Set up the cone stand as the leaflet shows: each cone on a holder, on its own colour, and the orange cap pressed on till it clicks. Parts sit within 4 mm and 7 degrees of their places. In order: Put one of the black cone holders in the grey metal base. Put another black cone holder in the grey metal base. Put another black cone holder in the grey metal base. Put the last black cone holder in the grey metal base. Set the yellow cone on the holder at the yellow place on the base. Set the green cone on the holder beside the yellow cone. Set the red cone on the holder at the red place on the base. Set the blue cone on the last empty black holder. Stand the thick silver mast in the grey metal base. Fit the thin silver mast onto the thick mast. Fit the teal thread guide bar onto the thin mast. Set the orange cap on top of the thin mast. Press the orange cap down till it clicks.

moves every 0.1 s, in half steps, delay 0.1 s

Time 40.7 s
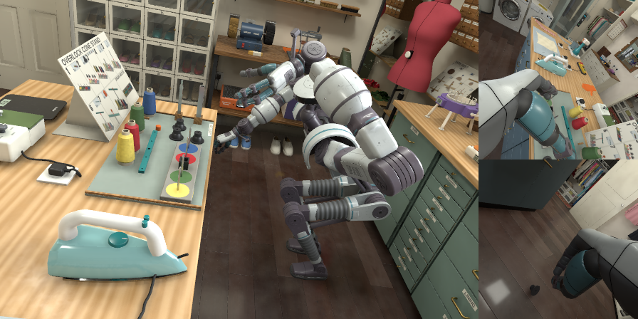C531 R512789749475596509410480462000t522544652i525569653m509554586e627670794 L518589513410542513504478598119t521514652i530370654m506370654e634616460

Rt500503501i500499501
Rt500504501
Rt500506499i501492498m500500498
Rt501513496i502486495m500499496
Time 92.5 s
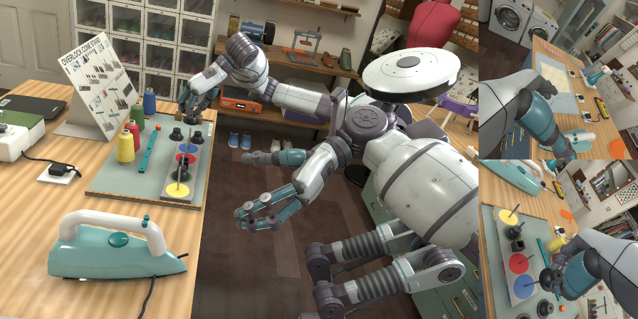C531 R481620513476595519425494434018t521536653i534575655m509575654e548626612 L520590378410542511502478598119t521514652i530370654m506370654e641588317

R499514502
R500506500500498500500
hold
hold
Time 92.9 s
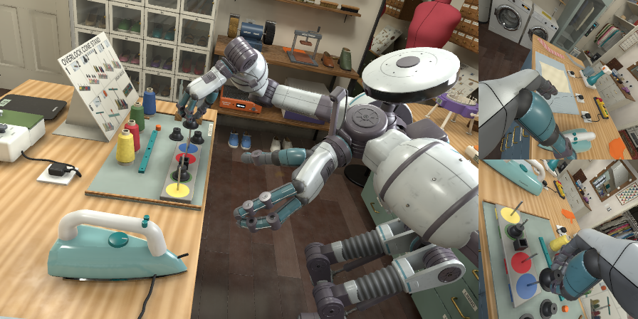C531 R481622513476595519426494433018t521536653i534575655m509575654e548628613 L520589378410542512502478598119t521514652i530370654m506370654e641588317

R499502502495500496500
R500506504490500493500
R498512504492500494500
R499516502495500496500
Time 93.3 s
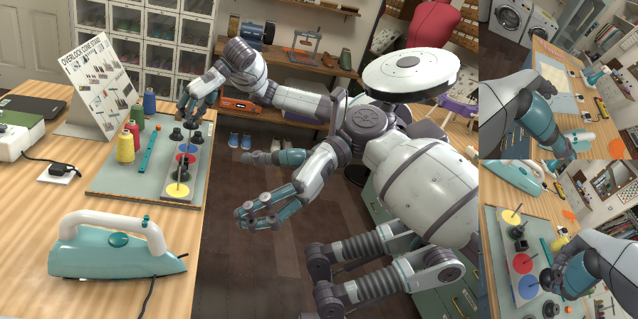C531 R481623513479597514426493433018t521536653i534575655m509575654e549629613 L520589378410542512502478598119t521514652i530370654m506370654e641589317

R500522500
R500528500
R500542500
R500556500
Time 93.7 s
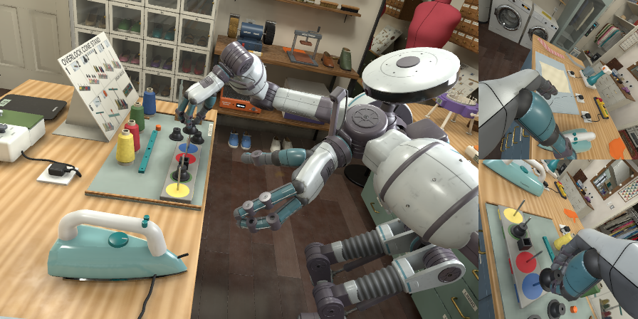C531 R481628513480597513426494433018t521536653i534575655m509575654e551632614 L520589378410542512502478598119t521514652i530370654m506370654e641589317

R500566500t503518495i498489496m499493497
R500562500e518526513
R500548500
R500532500t503514497i498492497m500495498
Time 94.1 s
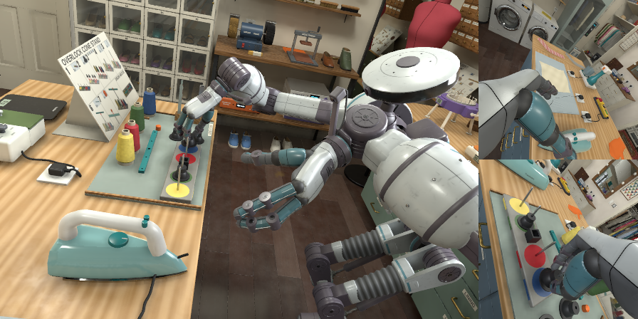C531 R481641513480597514426494433018t521536653i534574655m509575654e554638616 L520589378410542512502478598119t521514652i530370654m506370654e641589317

R500518500t501505499i499497499m500498499
R500508500t500499500i500500501m500501500
Ri500501500
Rt500499500m500501500
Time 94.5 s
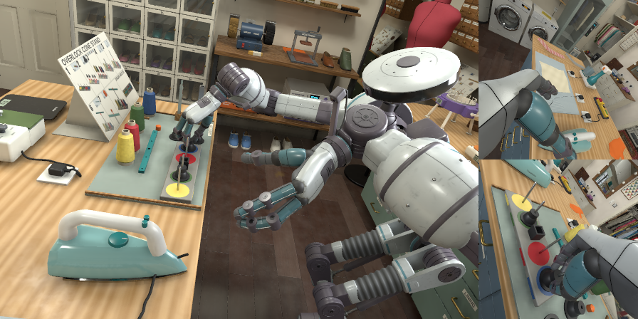C531 R481645513480597513426494433021t521535653i534576656m509576654e555640617 L520589378410542512502478598119t521514652i530370654m506370654e641588317

R500502500i500501499m500501500
Rt500497500i500503500m500503500
Rt500494500i500509500m500507500
Rt500491500i500512500m500510500
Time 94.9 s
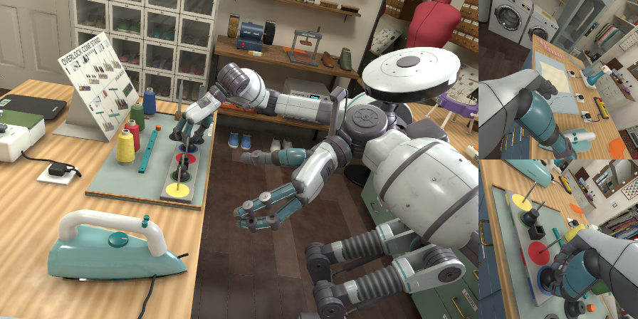C531 R481645513480597513426494433026t521533653i534578655m509579654e555641617 L520589378410542512502478598119t521514652i530370654m506370654e641588317

R500494500t501495500
R498476504t501499500i500504500
R490460513
R471460540502494501500
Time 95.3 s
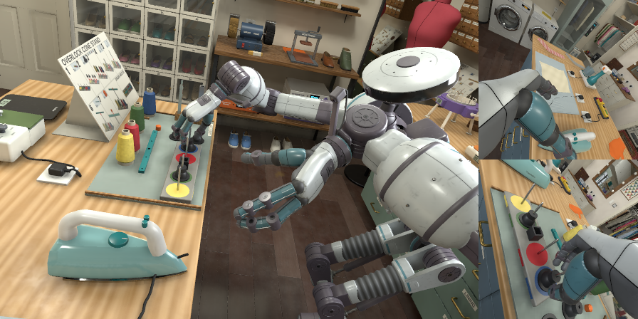C531 R481642514480597513426494433041t521527653i534589655m509588654e555640617 L520589378410542512502478598119t521514652i530370654m506370654e641588317

R463470569503488503500
R484486585505484504500
R517494584505484504500e559490564
R544498563503486503500e562488563
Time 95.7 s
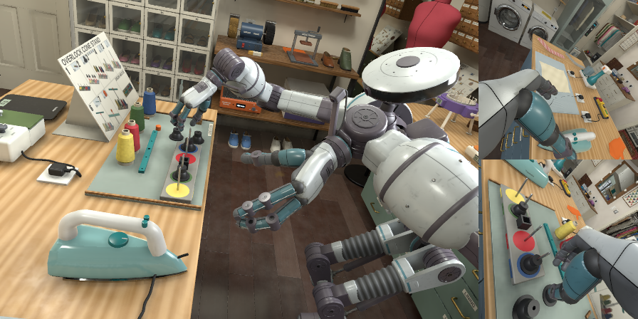C531 R476637528477596514432494427040t521527653i534589655m509588654e559636623 L519590378410542512502478598119t521514652i530370654m506370654e641589317

R554498542503490503500
R547500523504492502500
R529500513
R513502506501498498500
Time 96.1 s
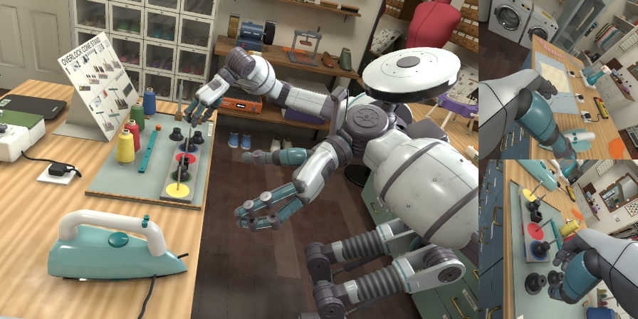C531 R486636536473595514438494422040t521527653i534589655m509588654e571635634 L520589378410542512502478598119t521514652i530370654m506370654e641589317

hold
R500500500
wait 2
R500502500
R500518500
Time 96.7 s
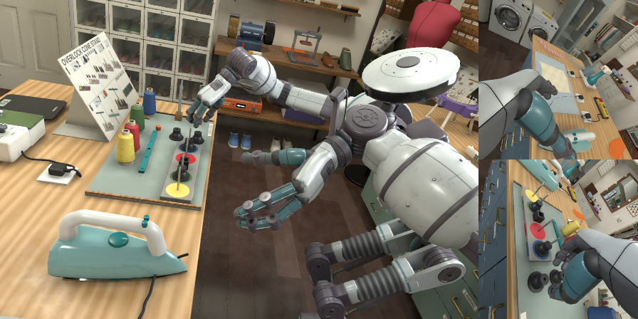C531 R487636536473595514438495422040t521527653i534589655m509588654e572634635 L520589378410542512502478598119t521514652i530370654m506370654e641589317

R498536499
R498548499
R500548500t500503500i500497500m500498500
R502538501t500507500i500493500m500495500
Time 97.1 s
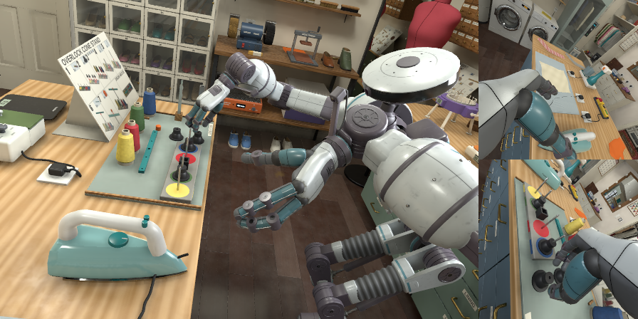C531 R487642536474595514438495422040t521527653i534589655m509588654e574637635 L520589378410542512502478598119t521514652i530370654m506370654e641589317

R500526500
R500514500t500505500i500493500m500495500
Rt500504500i500493500m500495500
Rt500504500i500493500m500495500
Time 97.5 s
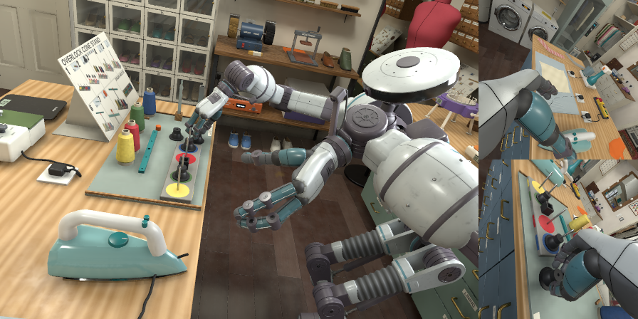C531 R487648536474595514438495422028t522534653i534581655m509583654e576640636 L520589378410542512502478598119t521514652i530370654m506370654e641589317

Rt500505500i500493500m500495500
R500500500t500500499i500499499m500495500
Rt500500499m500495500
Rt500507498i499494498m500499499
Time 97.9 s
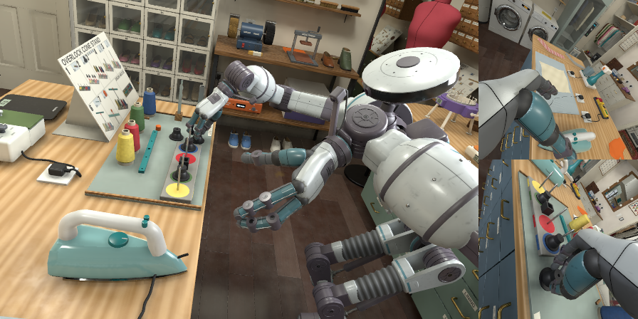C531 R487648536473595514438495422021t521535654i534576656m509577655e576640636 L520589378410542512502478598119t521514652i530370654m506370654e641589317

Rt501514497i499491498m500498498
Rt501517496i498490498m500497497
Ri498491498m500495498
R500498500
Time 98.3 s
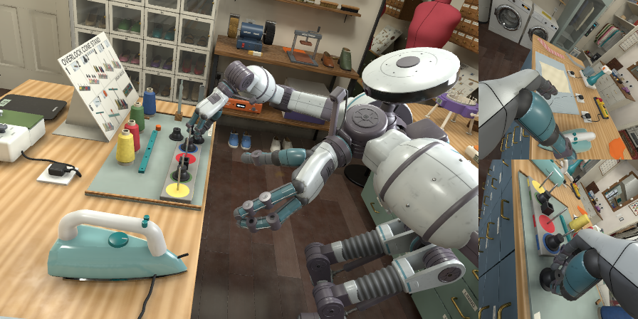C531 R487649536473595514438495422019t520536653i534575655m509576654e576640636 L520589378410542512502478598119t521514652i530370654m506370654e641589317

R500480500t503516496i498490497
R500456500
R499428497m499494498
R499410488e464462482
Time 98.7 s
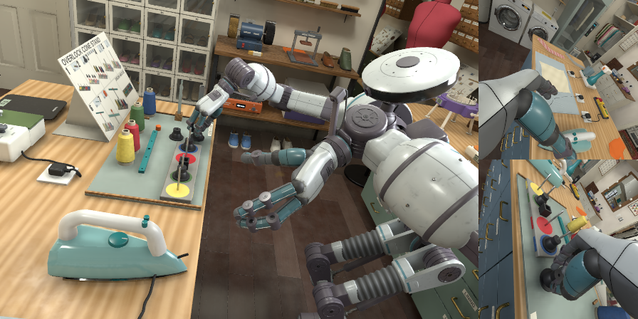C531 R487644537473595514438495422018t520537653i534575655m509576654e575638636 L520589378410542511502478598119t521514652i530370654m506370654e641588317

R497410468500508500500t503517496i498489497e447458467
R493420447500518500500
R489442423500528500500t504518495m500494497
R486460408500534500500t504519495i498488496m500493497
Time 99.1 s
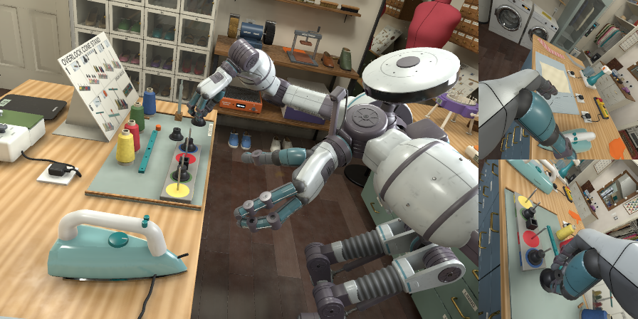C531 R486626531474595515434494426018t520537653i534575656m508576654e564630629 L520589378410542511502478598119t521514652i530370654m506370654e641588317

R487472402500536500500
R488474400499538502500
R489476403499538502500
R488480409499534502500e437464400
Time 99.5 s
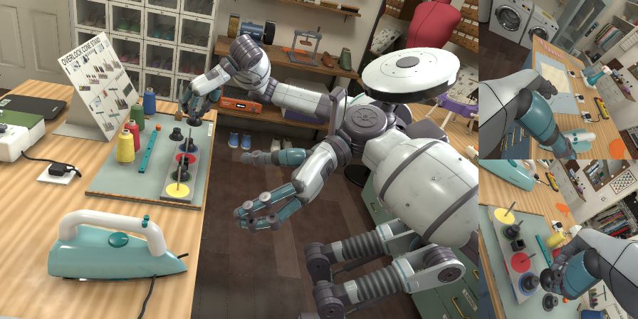C531 R483619511480596521417494445018t521537653i534575656m509576654e545625609 L520589378410543511502478598119t521514652i530370654m506370654e641588317

R490500430499524502500e459474429
R494520454500516500500e480482462
R498532479e495488491
R498524495e504488511
